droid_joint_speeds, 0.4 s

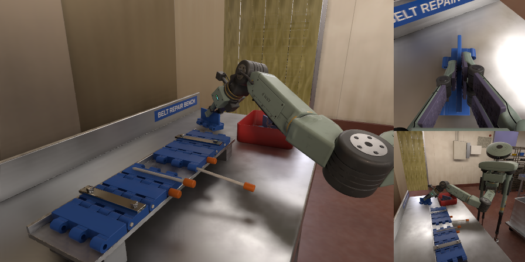R joints -11 86 70 96 105 60 -16, 725 -476 63, 28 -74 -62, -94 -35 0, 5. Torso joints 589. Base. Camera 954 409 302, -19 -93 -32, -98 20 -1

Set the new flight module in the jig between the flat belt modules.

[0.04, 0.30, -0.24, -0.21, -0.29, 0.22, 0.07, 1.00, 0.000, 0.000, 0.000, 0.000]
